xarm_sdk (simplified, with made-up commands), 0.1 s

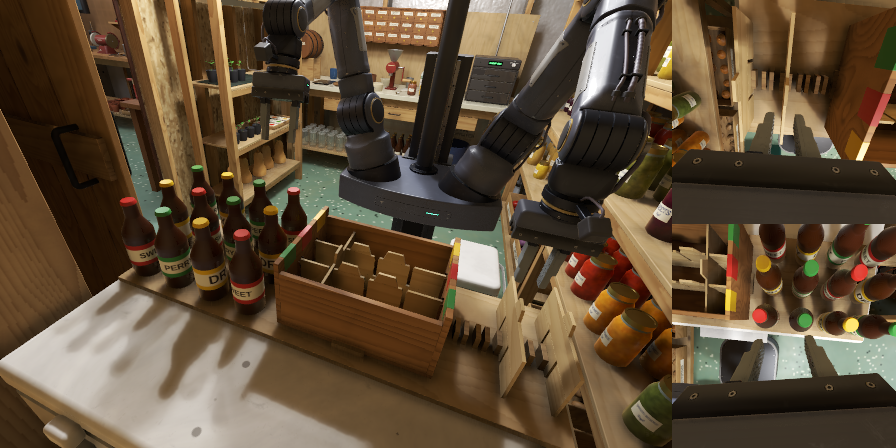R 381 -289 289, 29 5 -95, 17 -98 0, 49. L 494 235 171, 0 0 -100, -1 -100 0, 23. Base. Camera 979 63 500, -80 -28 -53, -36 93 5
right.set_servo_cartesian([381.3, -288.8, 288.9, 180.0, -17.3, 10.1])
right.set_gripper_position(381)
left.set_servo_cartesian([493.8, 235.5, 171.2, -179.9, -0.1, -0.5])
left.set_gripper_position(180)
base.move(0.0, 0.0, 0.0)

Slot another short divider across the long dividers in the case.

right.set_servo_cartesian([381.4, -288.9, 288.8, 180.0, -17.2, 10.1])
left.set_servo_cartesian([504.5, 234.9, 159.1, -179.9, -0.1, -0.4])
base.move(0.0, 0.1, 0.0)
